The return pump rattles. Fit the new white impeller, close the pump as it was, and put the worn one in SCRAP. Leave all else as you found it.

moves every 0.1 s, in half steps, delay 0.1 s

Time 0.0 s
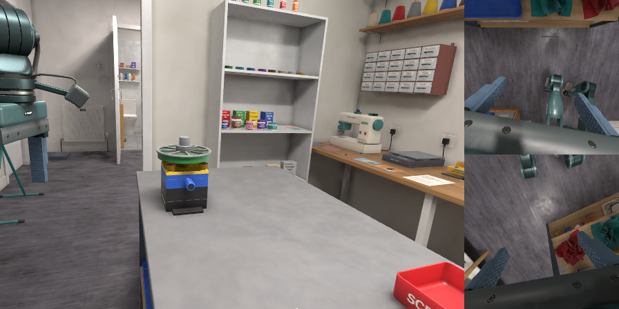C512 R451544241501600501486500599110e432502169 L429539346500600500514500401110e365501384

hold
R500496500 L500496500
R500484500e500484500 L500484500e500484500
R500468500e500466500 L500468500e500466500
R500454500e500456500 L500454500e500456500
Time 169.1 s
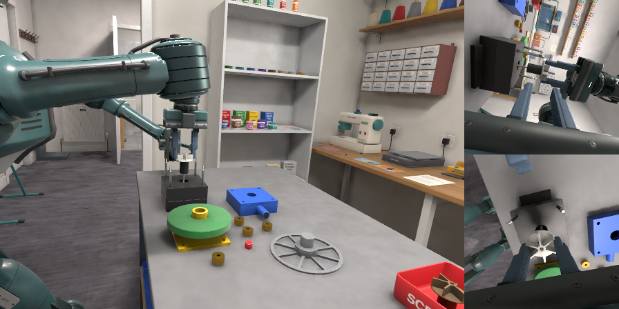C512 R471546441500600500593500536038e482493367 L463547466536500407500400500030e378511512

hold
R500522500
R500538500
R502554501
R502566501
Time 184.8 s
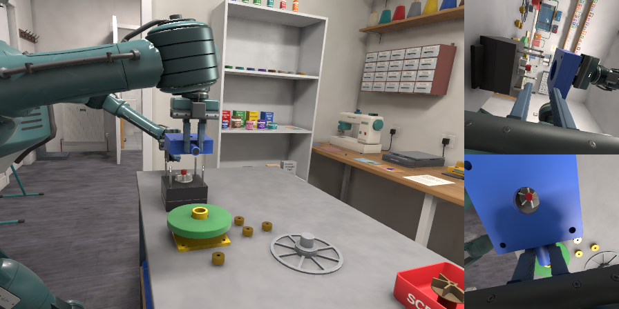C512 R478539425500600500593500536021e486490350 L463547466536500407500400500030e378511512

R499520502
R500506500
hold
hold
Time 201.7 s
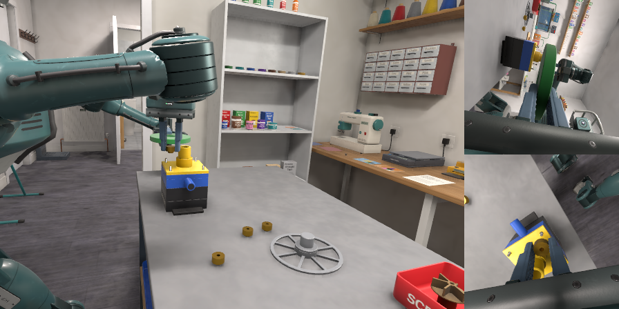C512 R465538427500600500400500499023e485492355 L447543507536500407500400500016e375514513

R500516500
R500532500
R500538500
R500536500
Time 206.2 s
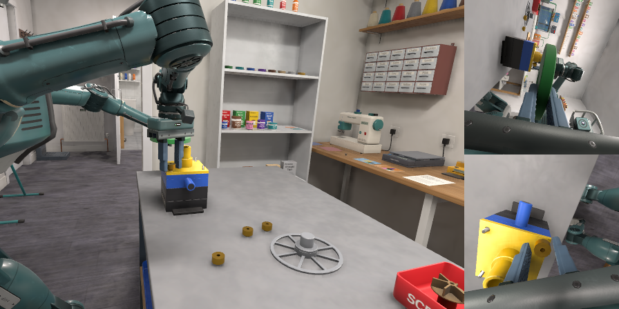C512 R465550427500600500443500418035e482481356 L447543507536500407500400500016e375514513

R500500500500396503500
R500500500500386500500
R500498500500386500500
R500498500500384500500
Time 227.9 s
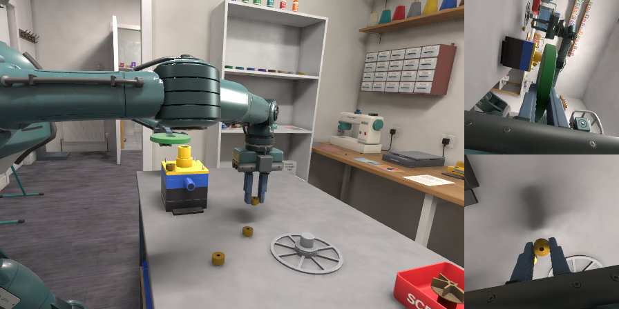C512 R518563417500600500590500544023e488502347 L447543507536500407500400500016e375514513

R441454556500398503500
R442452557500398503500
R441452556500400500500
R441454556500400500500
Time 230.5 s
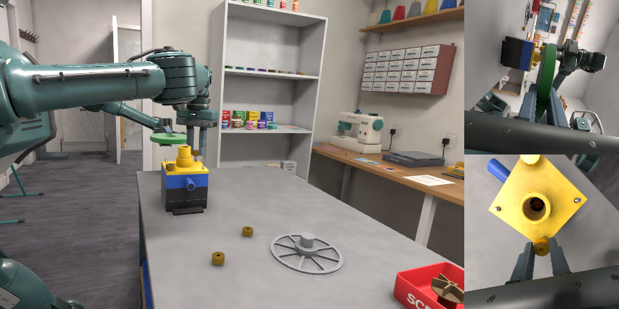C512 R477547455500600500404500529023e476496380 L447543507536500407500400500016e375514513

R500516500
hold
hold
R499506502500550500500
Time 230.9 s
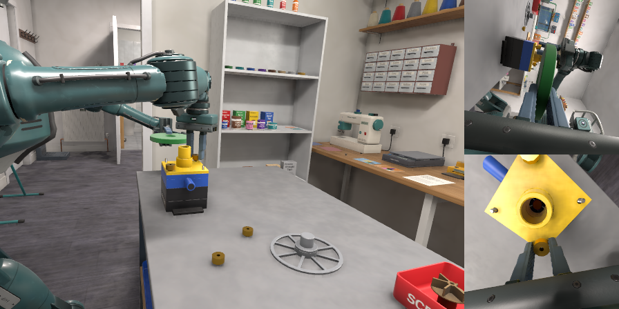C512 R477549455500600500404500529023e476497379 L447543507536500407500400500016e375514513

R499506502500600500500
R499506502500620500500
R499506502500622500500
R499506502498622499500
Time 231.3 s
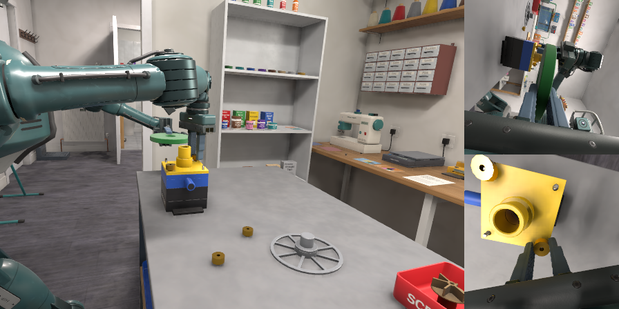C512 R477549455500600500444500583023e476496379 L447543507536500407500400500016e375514513

R499506502498622499500
R499506502498624499500
R500506500498622499500
R500504500498622499500
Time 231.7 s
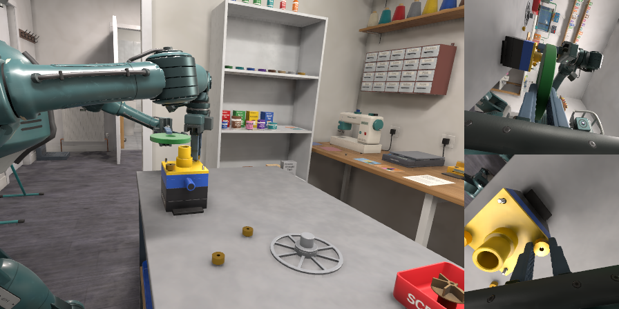C512 R477549455500600500520500598023e476496380 L447543507536500407500400500016e375514513

R500504500498624499500e496486502
R500504500498624499500
R500504500498622499500
R500504500498622499500
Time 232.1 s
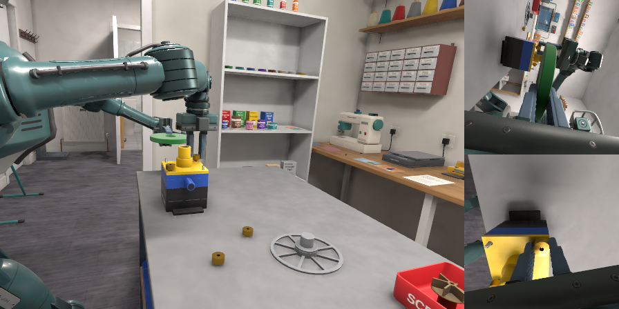C512 R477549455500600501589500546023e475493379 L447543507536500407500400500016e375514513

R500504500498622499500
R500504500498624499500
R500504500498624499500
R500504500498624499500
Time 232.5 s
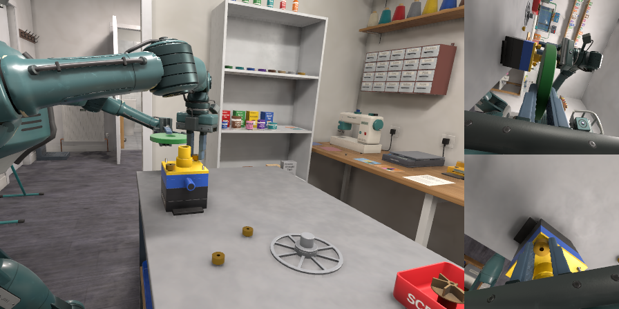C512 R478549455500600501591500459023e475491379 L447543507536500407500400500016e375514513

R500504500497622500500
R500504500497622500500
R500504500498622499500
R500504500498622499500
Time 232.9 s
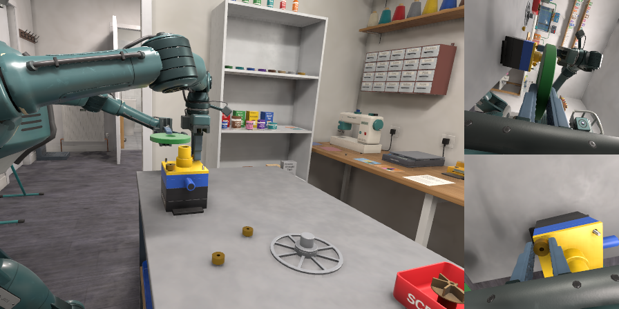C512 R478549455500600501513501401023e474489379 L447543507536500407500400500016e375514513

R500504500498622499500e491480506
R500504500498624499500
R500504500497616500500
R500504500497572500500
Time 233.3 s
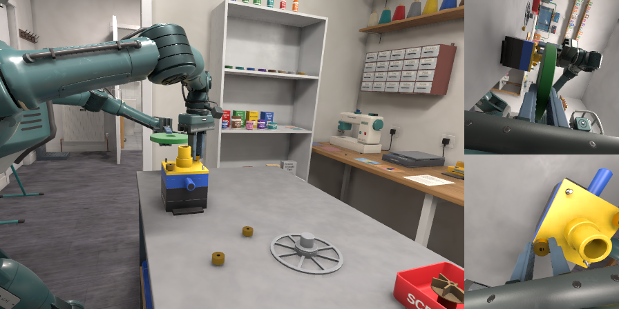C512 R478549455500600501439501421023e473486380 L447543507536500407500400500016e375514513

R500504500497528500500
hold
hold
R500504500500500500512
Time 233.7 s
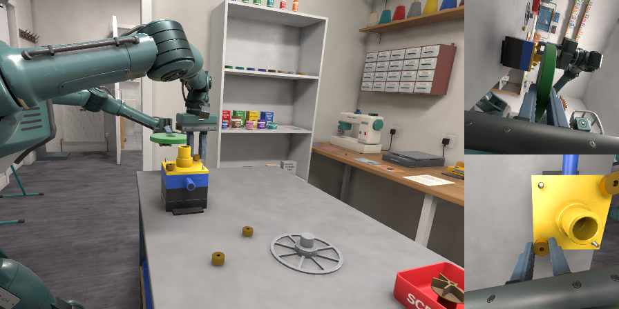C512 R478549455500600500417500444023e472485380 L447543507536500407500400500016e375514513

hold
hold
hold
R500500500500492500500
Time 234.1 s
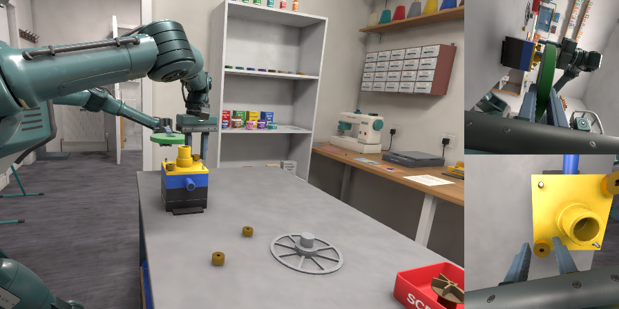C512 R478550455500600500417500444035e473485380 L447543507536500407500400500016e375514513

R500500500500452500500
R500500500499410502500
R500498500499388502500
R500498500500384500500
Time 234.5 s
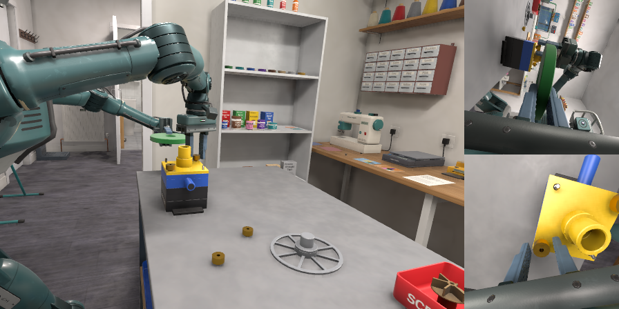C512 R478550455500600500449500414035e473487380 L447543507536500407500400500016e375514513

R500498500500384500500
R500500500502384501500
R500500500502384501500
R500500500500384500500
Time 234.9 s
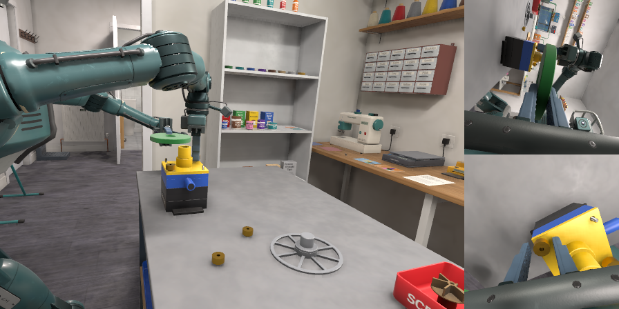C512 R478550455500600500532500405035e475490379 L447543507536500407500400500016e375514513

R499500502500384500500
R499500502500384500500
R500500500499386502500
R500498500499386502500
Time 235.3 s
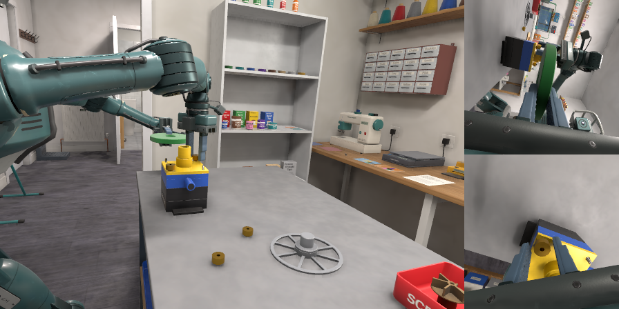C512 R477550455500600500588500453035e475492380 L447543507536500407500400500016e375514513

R500500500502384501500
R500500500502384501500
R500500500500384500500
R500500500500384500500
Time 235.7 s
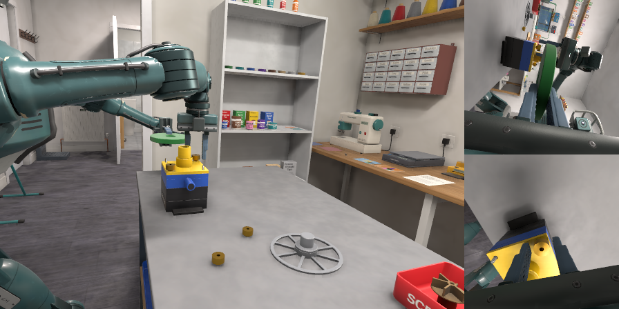C512 R477550455500600500594500535035e476494379 L447543507536500407500400500016e375514513

R500500500499384502500
R500500500499384502500
R500500500500384500500
R500500500502384501500
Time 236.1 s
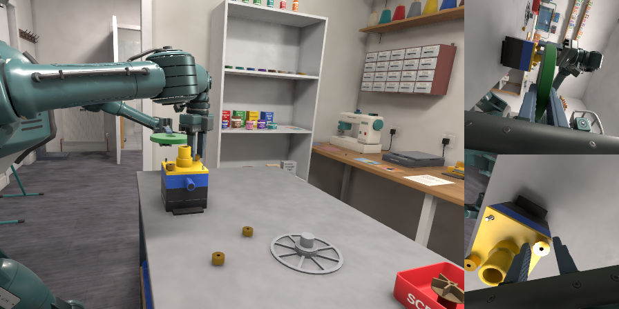C512 R478549455500600500535500594035e476496380 L447543507536500407500400500016e375514513

R500500500500386503500e500500500
R500502500499392502464
R500500500500432500500
R500500500500474500500
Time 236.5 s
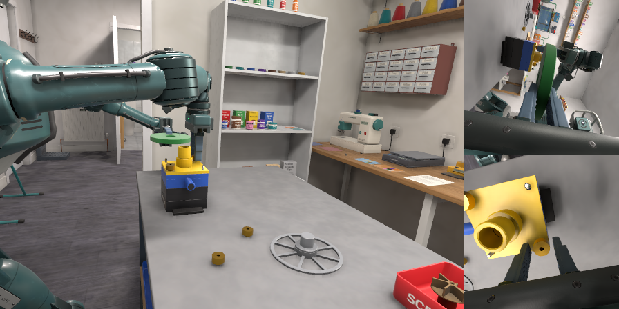C512 R477550455500600500448500585027e476496380 L447543507536500407500400500016e375514513

hold
R500500500500508500500
R500500500500548500500
R500500500500592500500
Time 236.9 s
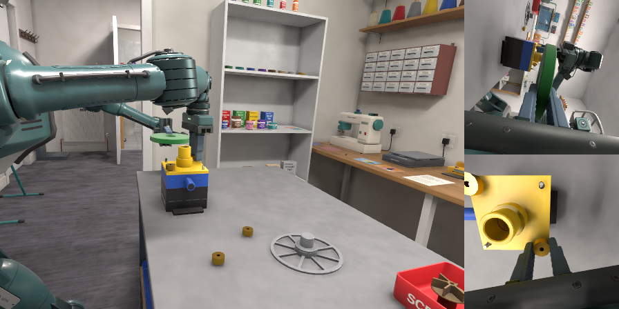C512 R477550455500600500449500586023e476496380 L447543507536500407500400500016e375514513

R500500500501612498500
R500500500500616497500
R500500500498616499500
R500500500498616499500
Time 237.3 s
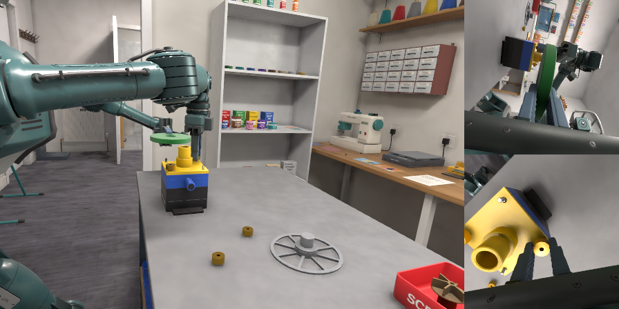C512 R477550455500600500517500598023e476495379 L447543507536500407500400500016e375514513

R500500500498616499500
R500500500498616499500
R500500500498616499500
R500500500498616499500
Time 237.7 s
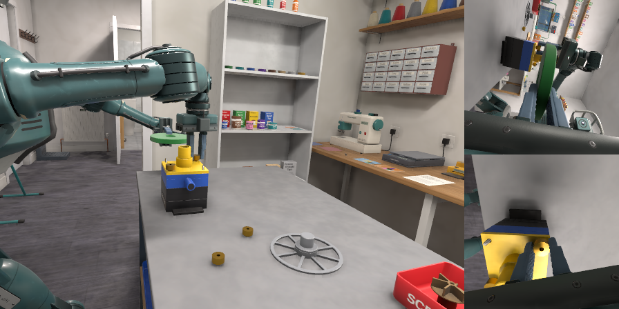C512 R477550455500600500586500551023e476494379 L447543507536500407500400500016e375514513

R500500500498614499500e495484504
R500500500498614499500
R500500500498616499500
R500500500498616499500
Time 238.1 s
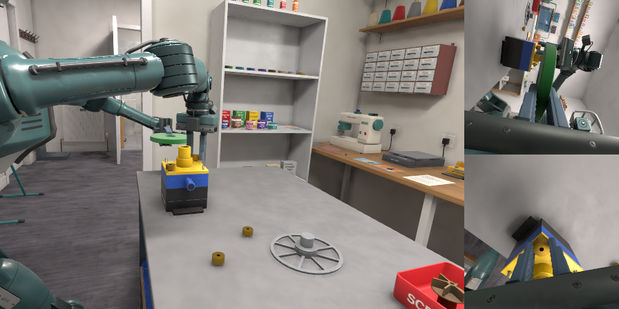C512 R477550455500600500595500469023e475492379 L447543507536500407500400500016e375514513

R500500500498616499500
R500500500498616499500
R500500500498616499500
R500500500497616498500
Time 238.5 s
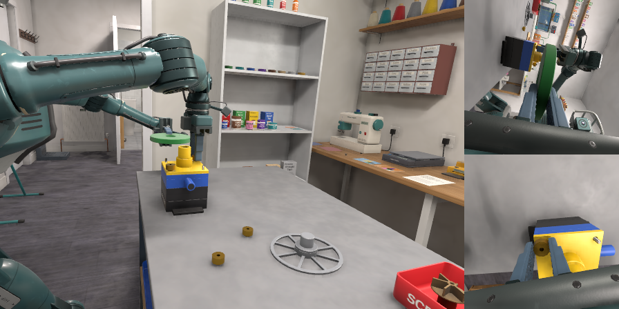C512 R477550455500600501529501404023e475489379 L447543507536500407500400500016e375514513

R500500500497616498500
R500500500498616499500
R500500500498616499500
R500500500498608499500
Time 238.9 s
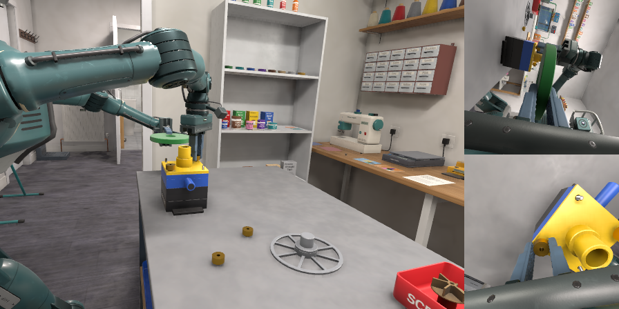C512 R477550455500600501447501415023e473487380 L447543507536500407500400500016e375514513

R500500500498568499500
R500500500500526500500
hold
hold
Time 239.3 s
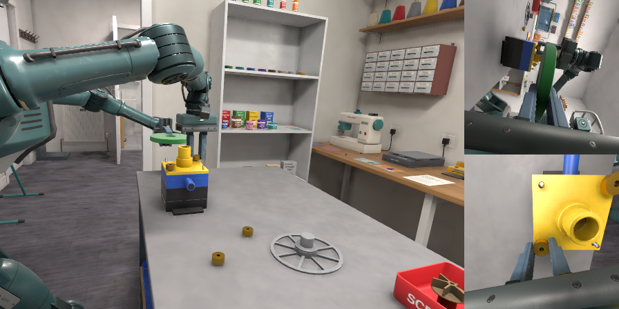C512 R477550455500600500417500444023e473486380 L447543507536500407500400500016e375514513

R500500500500500500512
hold
hold
hold
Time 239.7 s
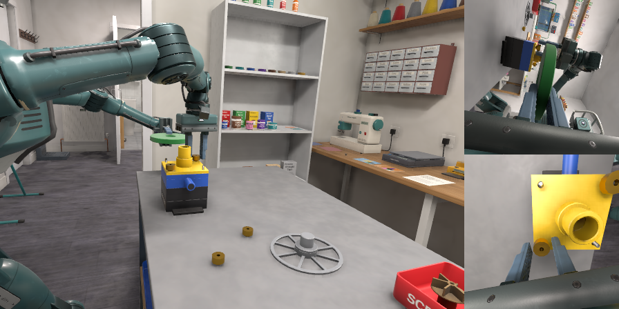C512 R477550455500600500417500444035e473486380 L447543507536500407500400500016e375514513

R500500500500492500500
R500500500499452502500
R500500500499410502500
R500500500500388500500
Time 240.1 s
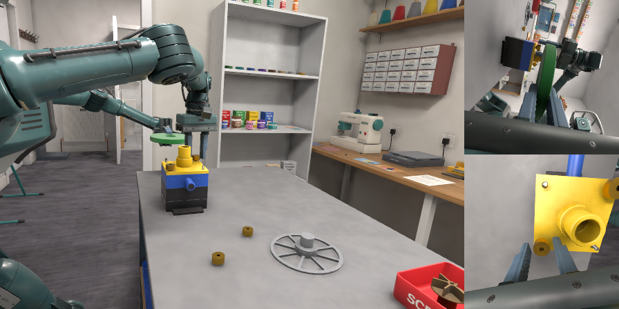C512 R477550455500600500426500433035e473486380 L447543507536500407500400500016e375514513

R500500500502384501500
R500500500502384501500e503506500
R500500500500384500500
R500498500500384500500
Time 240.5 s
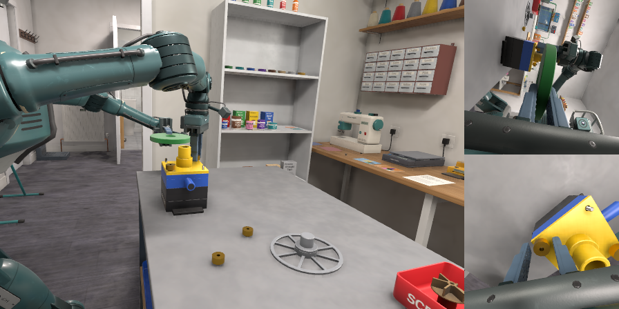C512 R478550455500600500511500401035e474489380 L447543507536500407500400500016e375514513

R500500500500386500500
R500500500500386500500
R500500500499384502500
R500500500499384502500
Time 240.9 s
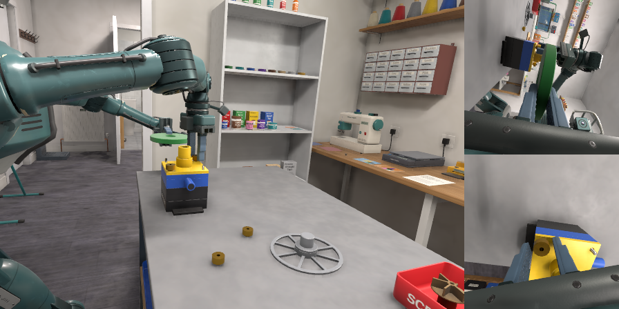C512 R478550455501600500576500435035e475491380 L447543507536500407500400500016e375514513

R500500500502384501500
R500502500502384501500
R500502500500384500500
R500500500499384502500
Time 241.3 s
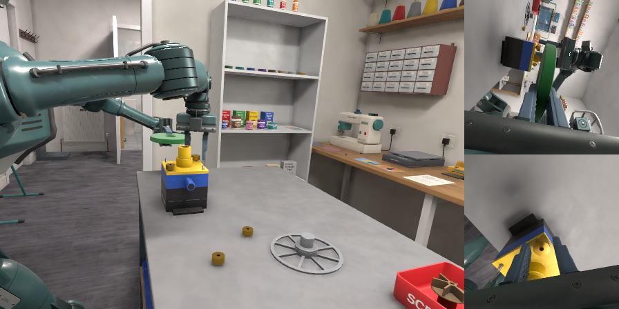C512 R478550455500600500599500515035e475493379 L447543507536500407500400500016e375514513

R500500500499384502500
R500500500502384501500
R498500499502384501500
R500500500500386500500
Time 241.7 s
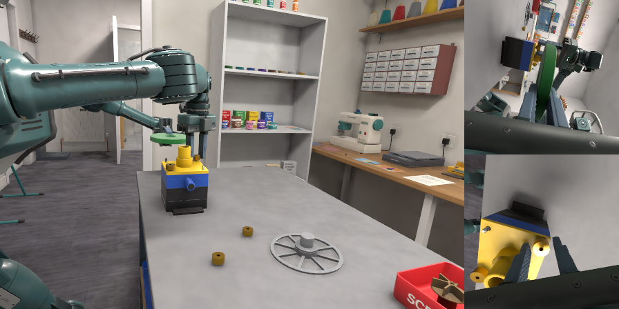C512 R477550455500600500553500585035e476495379 L447543507536500407500400500016e375514513

R502500501500386500500
R500500500499384502500
R500500500499392502464
R499500502500432500500
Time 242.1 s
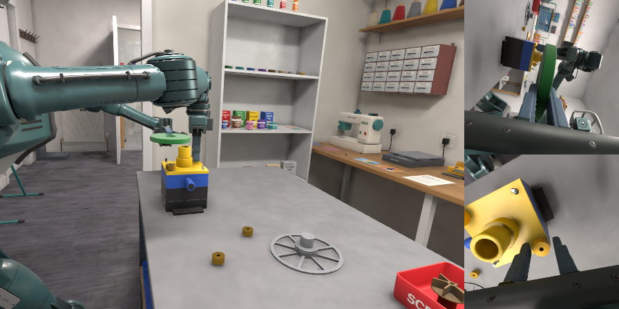C512 R478550455500600500462500592035e476497380 L447543507536500407500400500016e375514513

R500500500500474500500e499492502
hold
R500500500500508500500
R500500500500548500500
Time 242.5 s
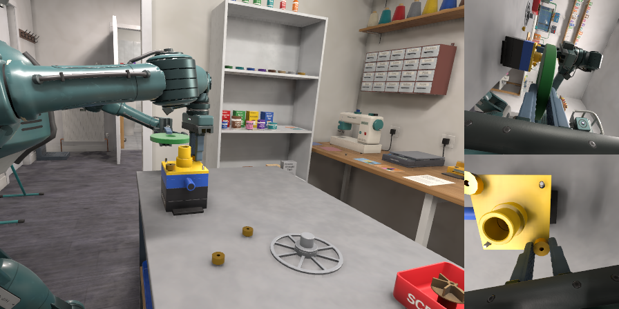C512 R478550455500600500444500583023e476496380 L447543507536500407500400500016e375514513

R500500500500592500500
R500500500501612498500
R500500500500616497500
R499500502498616499500
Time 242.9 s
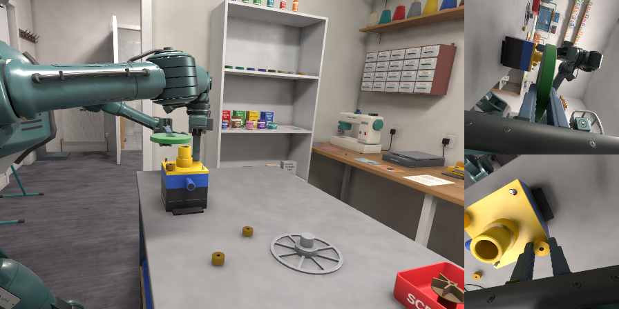C512 R478550455500600500506500600023e476495379 L447543507536500407500400500016e375514513

R499500502498616499500
R499500502498616499500
R500500500498616499500
R499500502498616499500
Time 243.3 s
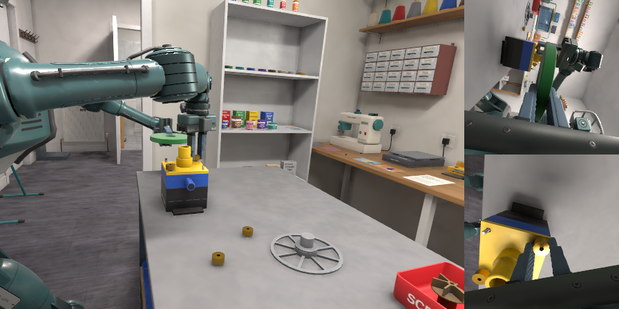C512 R478550455500600500580500560023e476494379 L447543507536500407500400500016e375514513

R499500502498616499500
R499500502500616497500
R499500502500614497500
R500500500500616497500
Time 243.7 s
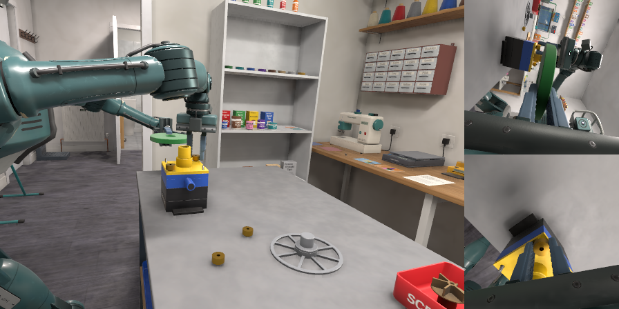C512 R477550455500600500598500479023e475493380 L447543507536500407500400500016e375514513

R500500500500616497500e496486502
R500500500500616497500
R500500500500616497500
R500500500498616499500
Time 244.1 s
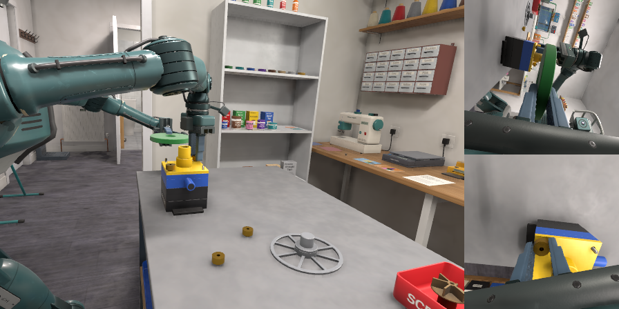C512 R477550455500600501548501412023e475490379 L447543507536500407500400500016e375514513

R500500500498614499500
R500500500498616499500
R500500500498616499500
R500500500498616499500e490480508
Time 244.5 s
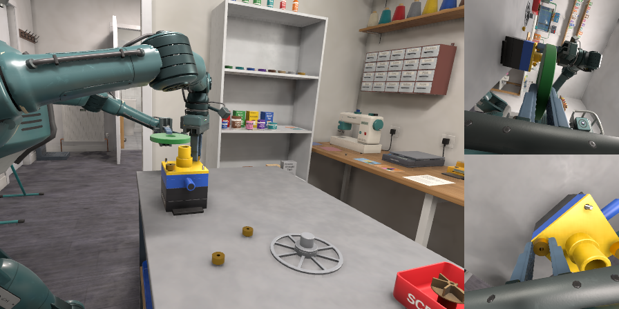C512 R477550455500600501466501406023e474488379 L447543507536500407500400500016e375514513

R500500500498608499500
R500500500498568499500
R500500500497526500500
hold
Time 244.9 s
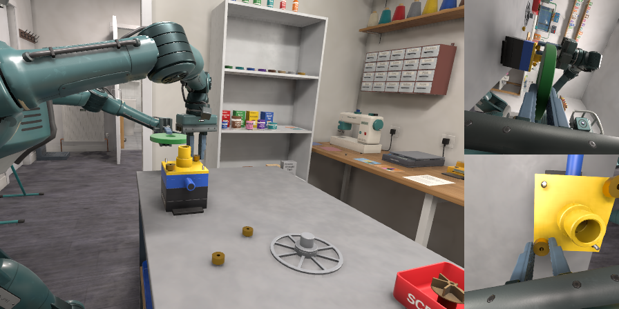C512 R477550455500600501418501442023e473485380 L447543507536500407500400500016e375514513

hold
R500500500500498500512
hold
hold
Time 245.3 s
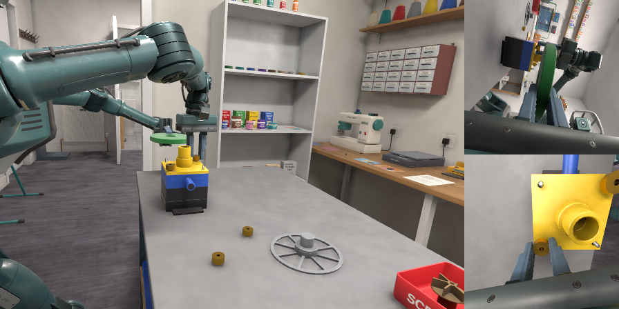C512 R477550455500600501417501444027e473485380 L447543507536500407500400500016e375514513

hold
R500500500499494502500
R500500500499454502500
R500500500500410500500
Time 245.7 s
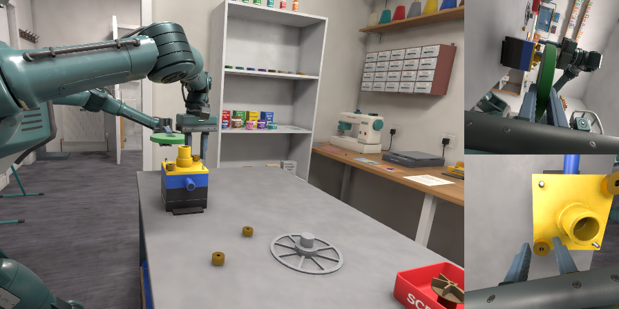C512 R477550455500600500418500442035e473485380 L447543507536500407500400500016e375514513

R500500500500388500500
R500500500500384500500
R500500500500384500500
R500500500502384501500
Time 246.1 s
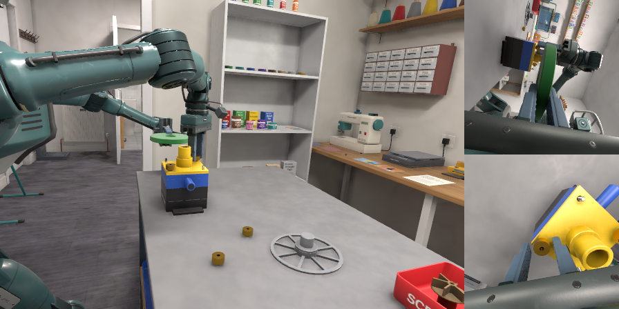C512 R477550455500600500490500401035e474489380 L447543507536500407500400500016e375514513

R501502498499384502500
R501500498500384500500
R499500502502384501500
R500500500500384503500
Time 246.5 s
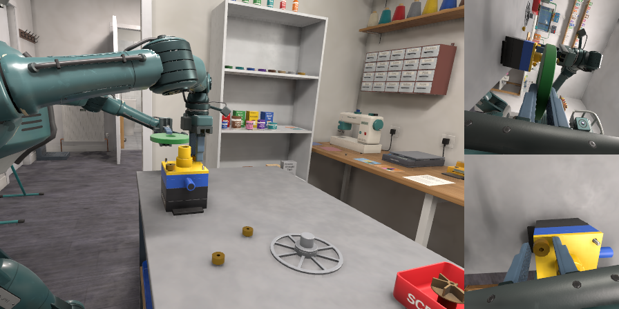C512 R478550455500600500569500427035e475492380 L447543507536500407500400500016e375514513

R500500500500386500500
R500500500500384500500
R500500500500384500500
R500500500500384500500
